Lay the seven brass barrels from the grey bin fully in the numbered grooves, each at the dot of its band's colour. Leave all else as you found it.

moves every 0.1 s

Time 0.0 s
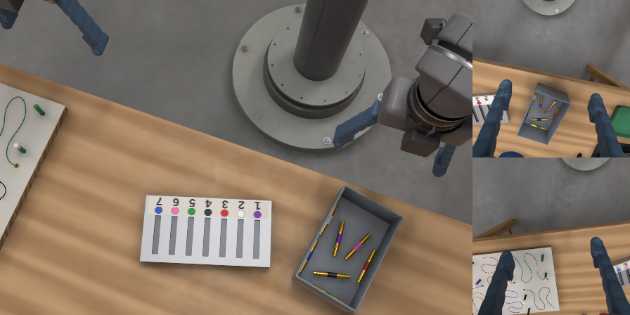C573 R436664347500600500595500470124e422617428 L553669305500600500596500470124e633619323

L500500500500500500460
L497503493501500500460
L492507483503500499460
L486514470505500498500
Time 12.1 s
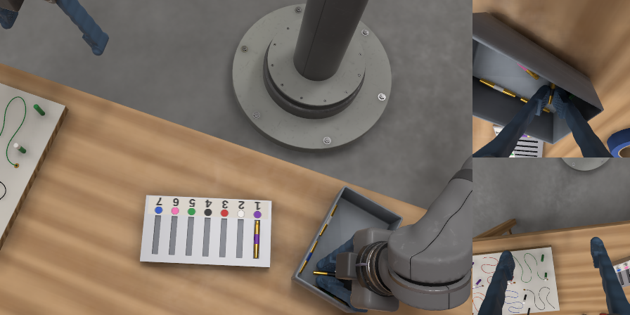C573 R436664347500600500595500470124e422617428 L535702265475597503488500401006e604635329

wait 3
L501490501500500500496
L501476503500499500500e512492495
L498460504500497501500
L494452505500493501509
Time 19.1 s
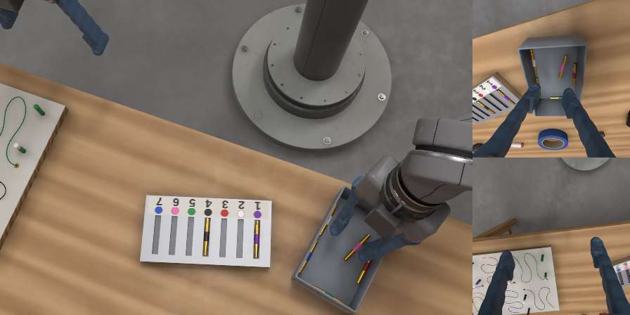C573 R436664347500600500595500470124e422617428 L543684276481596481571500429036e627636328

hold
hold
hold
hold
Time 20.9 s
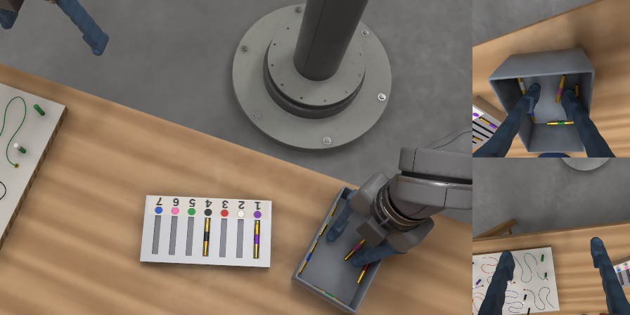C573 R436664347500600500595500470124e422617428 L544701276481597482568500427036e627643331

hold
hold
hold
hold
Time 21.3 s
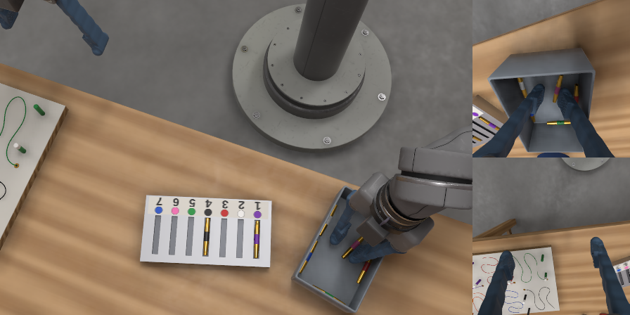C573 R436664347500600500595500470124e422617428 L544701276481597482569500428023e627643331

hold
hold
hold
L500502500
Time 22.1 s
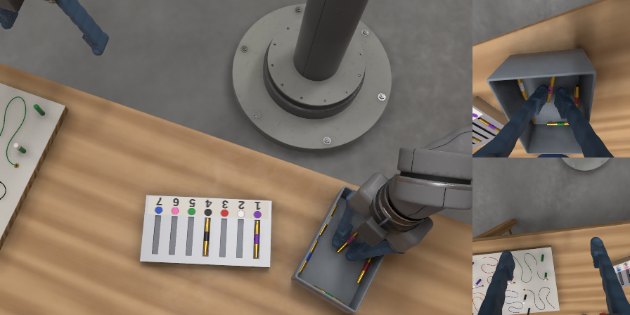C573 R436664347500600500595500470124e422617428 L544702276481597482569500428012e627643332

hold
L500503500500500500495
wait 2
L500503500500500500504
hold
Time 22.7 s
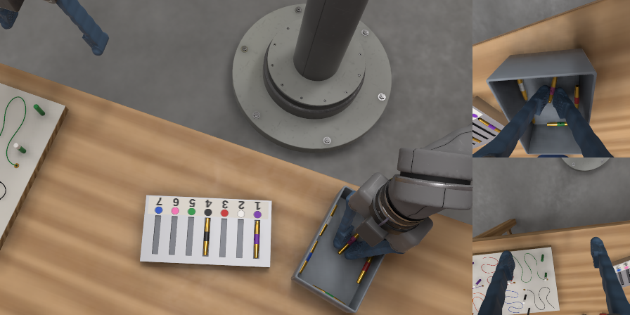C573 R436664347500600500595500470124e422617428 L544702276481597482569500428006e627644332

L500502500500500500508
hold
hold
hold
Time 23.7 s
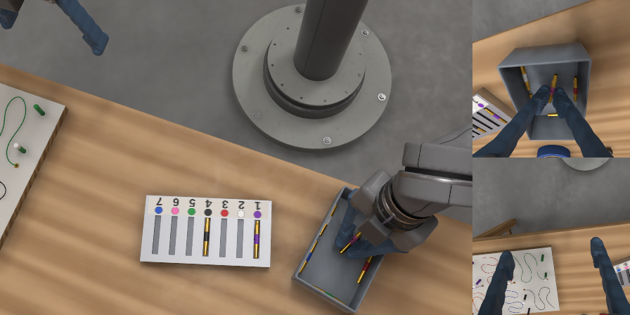C573 R436664347500600500595500470124e422617428 L543697276481596482569500428006e627641330

L461453498499490503500
L445468499498485505500
L432484501498481506500
L426493502497479507500
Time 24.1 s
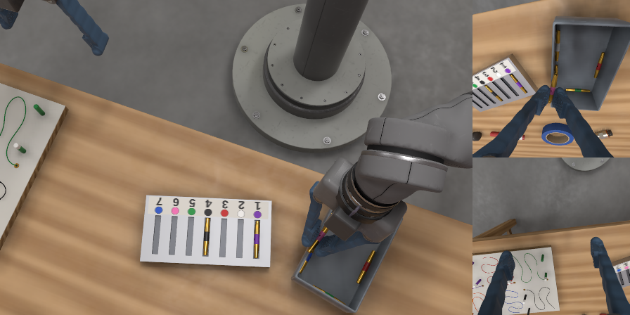C573 R436664347500600500595500470124e422617428 L526685275479595478580503440006e616636328

L424497503496478508500
L423498503496478509500
L422499503496478509500
L423501503496478508500
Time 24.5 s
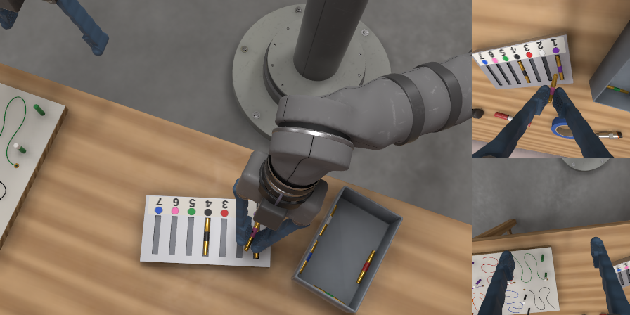C573 R436664347500600500595500470124e422617428 L502684276478593470591509460006e595634330

L425509503495479508500
L429518503495479508500
L441530502495479508500
L454534501496479508500
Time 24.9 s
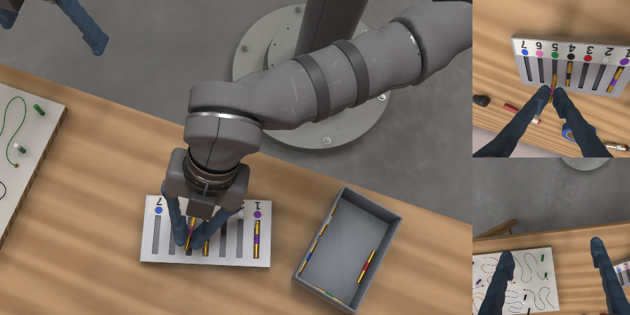C573 R436664347500600500595500470124e422617428 L481690277479590462597515482006e571630340

L472528500496485506500
L486517500497491504500
hold
hold
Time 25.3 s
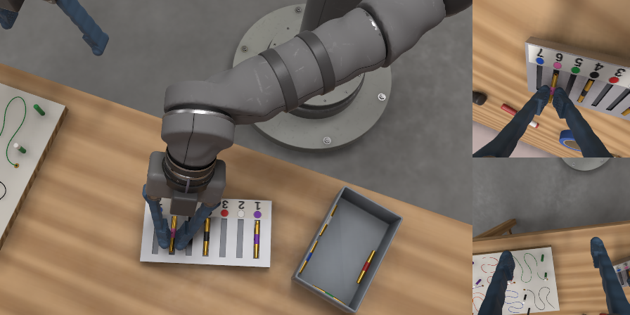C573 R436664347500600500595500470124e422617428 L476695277479588457598519492006e561629347

hold
hold
L500503500
L500505500
L500505500
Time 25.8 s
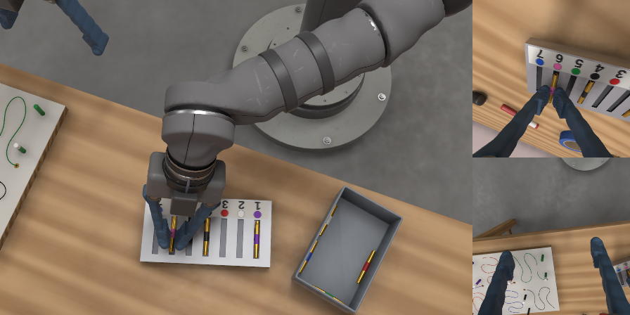C573 R436664347500600500595500470124e422617428 L476696277479588457598519492006e561629347

L500503500500499501500
hold
hold
hold
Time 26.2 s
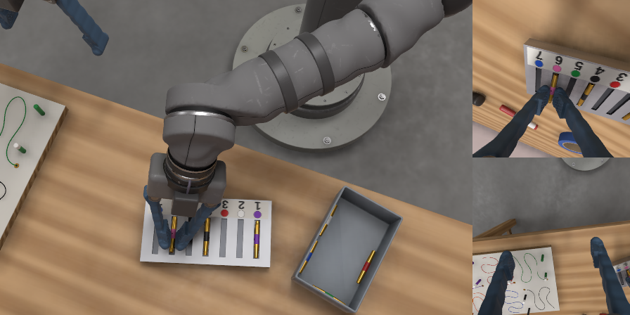C573 R436664347500600500595500470124e422617428 L476697277479588457598520493006e561630347

L499500500
hold
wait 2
L500500500500500500510
L500500500500500500508
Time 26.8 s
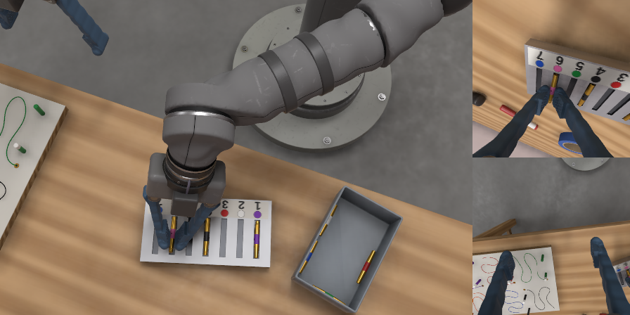C573 R436664347500600500595500470124e422617428 L476697277479588457598520493006e561629348

hold
hold
hold
hold
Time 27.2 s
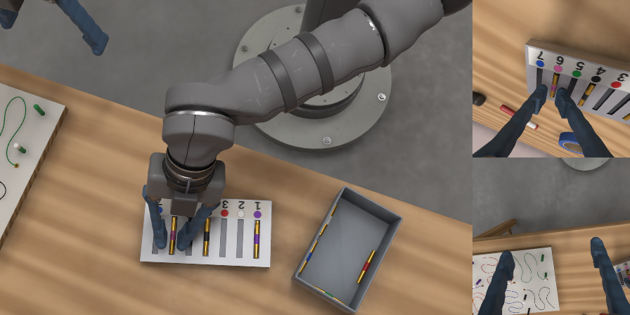C573 R436664347500600500595500470124e422617428 L476697277479588457598520493014e561629348

L501498500
L501481500
L500465500
L499464500
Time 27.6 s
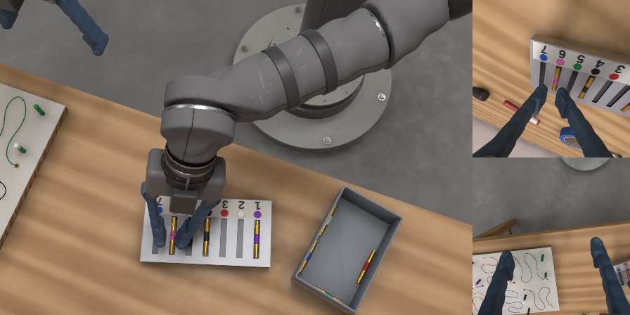C573 R436664347500600500595500470124e422617428 L476691277479588457598520493014e563629346

hold
hold
L500497500
hold
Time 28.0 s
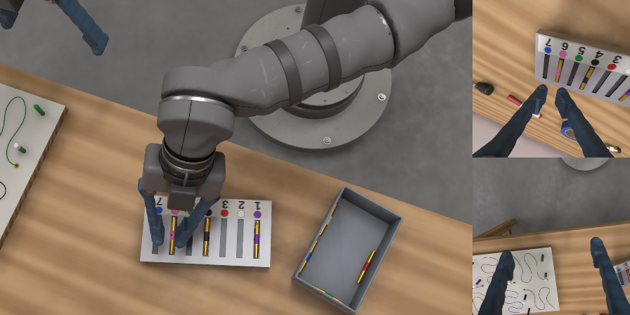C573 R436664347500600500595500470124e422617428 L476687277479588457598520493014e563627345

hold
L514498498504494500486
L528496497507487500500e516500488
L545494495510480501500
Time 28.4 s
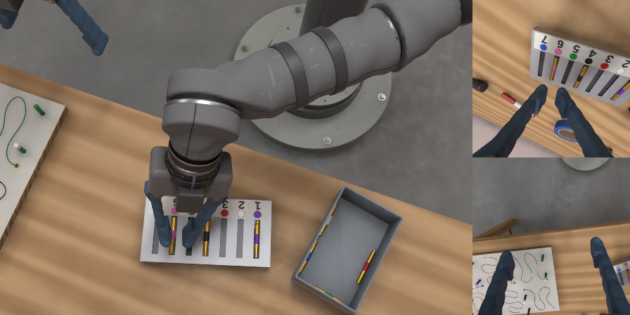C573 R436664347500600500595500470124e422617428 L480686277482589459598520501014e565628343

L555493494512477501500
L561494494513476501500
L564495493513476500500
L565498493513476500500
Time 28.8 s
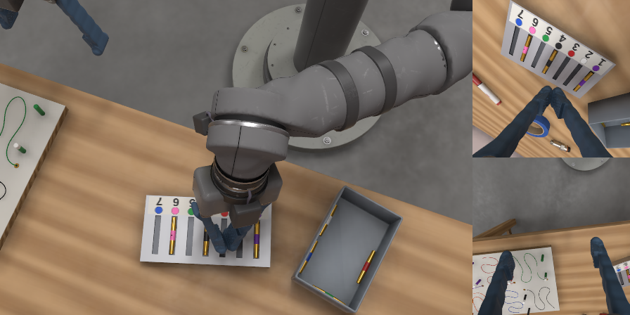C573 R436664347500600500595500470124e422617428 L499684275490594467594520528000e577631337

L564499493513475500500
L564502494513475500500e537507486
L564503494513475500500
L565503494513476500500
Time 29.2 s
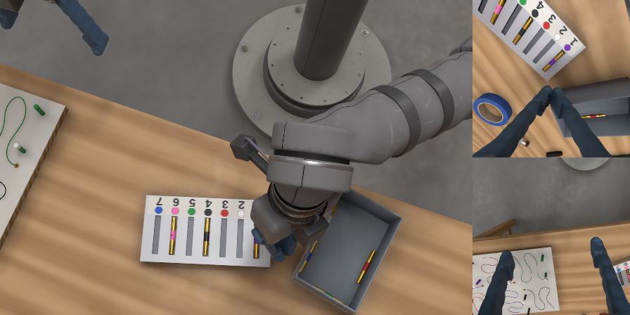C573 R436664347500600500595500470124e422617428 L516684273496597476585516551000e588634333

L565503494513476501500
L564503494513475501500
L563503494513475501500
L557502494513475500500
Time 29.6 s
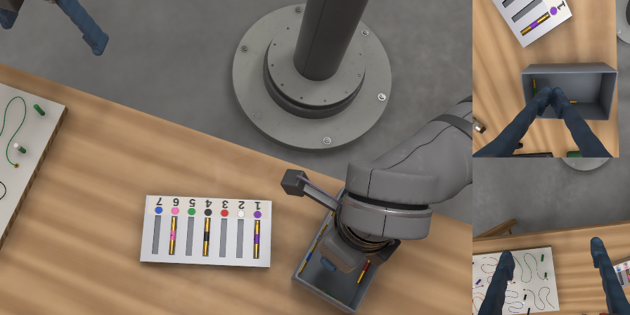C573 R436664347500600500595500470124e422617428 L538685270499600491566508575000e600635330

L548502495512477500500
L532501497509483500500
hold
hold
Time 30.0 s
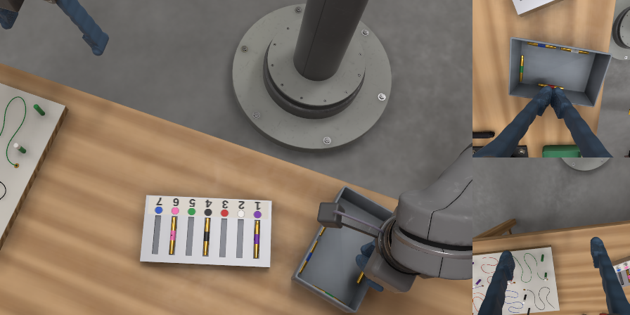C573 R436664347500600500595500470124e422617428 L548686269500600500551500586000e606635328

L502500500
hold
hold
L499516501
L499531501
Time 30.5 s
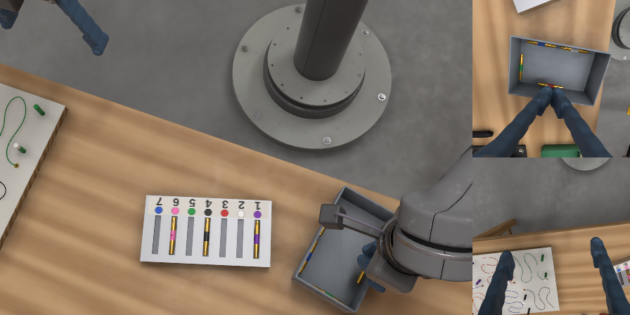C573 R436664347500600500595500470124e422617428 L548686269500600500551500586000e606635328

L499542501
L500541500
L501532500
L501524500
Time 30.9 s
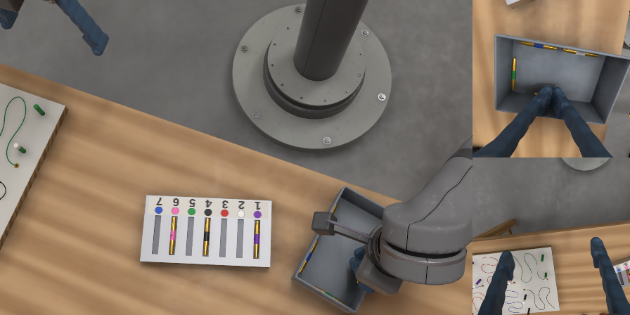C573 R436664347500600500595500470124e422617428 L548698270500600501551499586000e605639330

L501514500499500500500
L498507501
L486503508
L476502514
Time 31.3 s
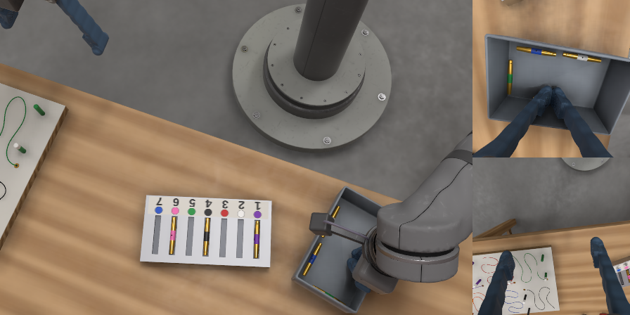C573 R436664347500600500595500470124e422617428 L548701270500600500551500586000e605640331

L485497508
L503491498
L516495491
L513503493
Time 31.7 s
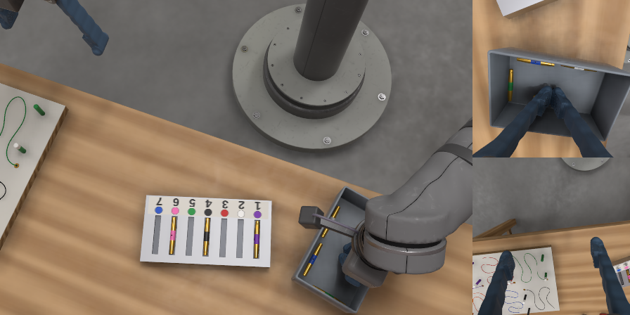C573 R436664347500600500595500470124e422617428 L545701272500600500551500586000e604640331

L496507502
L482502510500501500500
L479484509500508500500
L486467502500519500500
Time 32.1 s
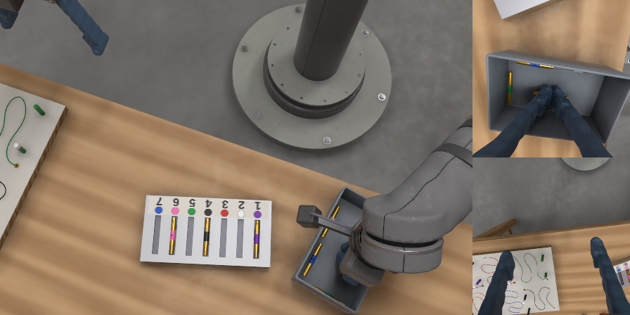C573 R436664347500600500595500470124e422617428 L543701273500600500552500585000e602641332

L494465497500538500500
L498476497500555500500
L500491499500567500500
L499497500500573500500
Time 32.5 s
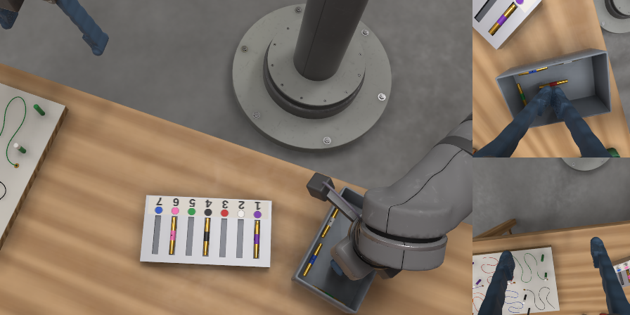C573 R436664347500600500595500470124e422617428 L542692272500600500586500551000e601637330

L500499500500575500500
L500500500500572499500
L500500500500554499500
hold
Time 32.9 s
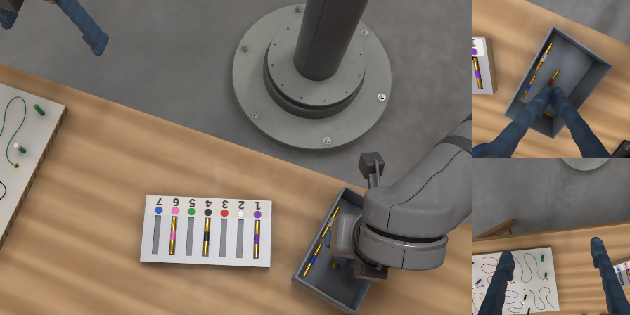C573 R436664347500600500595500470124e422617428 L542692272500600500597500478000e601637330

hold
L500500500501504500500
hold
hold
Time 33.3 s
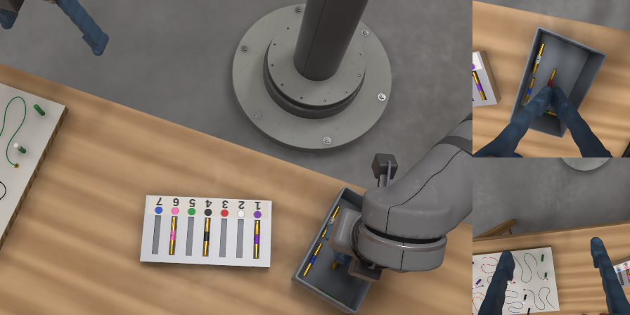C573 R436664347500600500595500470124e422617428 L542692272500600500594500466000e601636330

hold
L500500499494504503514
L498500498488509505500
L498501498483513508500
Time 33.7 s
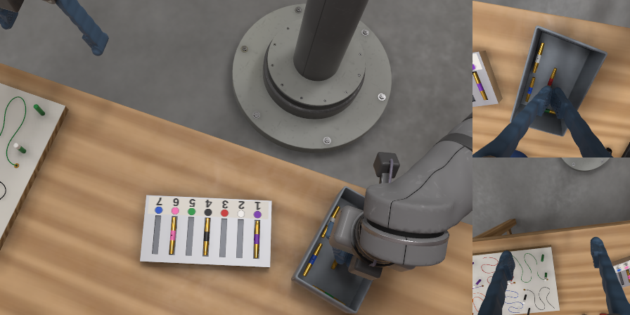C573 R436664347500600500595500470124e422617428 L542692272499600498594500465000e604639330

L497502498482514508500
L497510498485512507500
L497518499489509505500
L497525499
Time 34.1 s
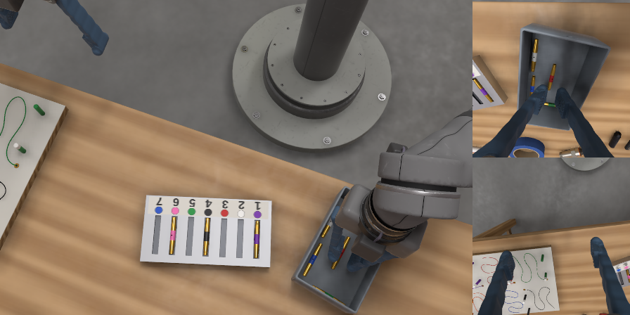C573 R436664347500600500595500470124e422617428 L541694271489597480587500451014e614646333

L498526500
L499523500
L500517500
L500511500
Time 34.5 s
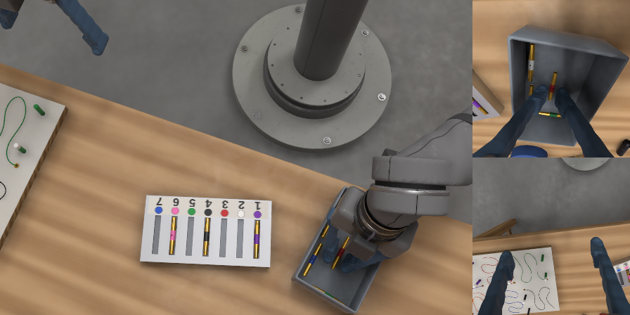C573 R436664347500600500595500470124e422617428 L540701271487597478586500449014e615650335

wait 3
L500503500500500500494
hold
L500503500500500500494
hold
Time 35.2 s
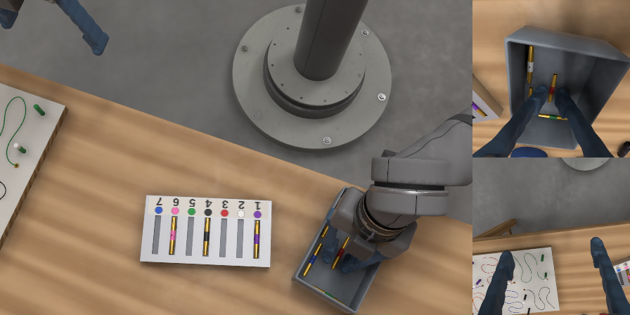C573 R436664347500600500595500470124e422617428 L540702271487597478586500449011e615650335

hold
hold
hold
L501503500500500500497
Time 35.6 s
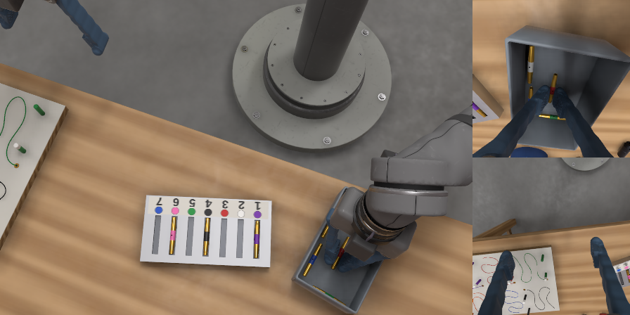C573 R436664347500600500595500470124e422617428 L540702271487597478586500449006e615650335

hold
hold
L501491501
L502478502
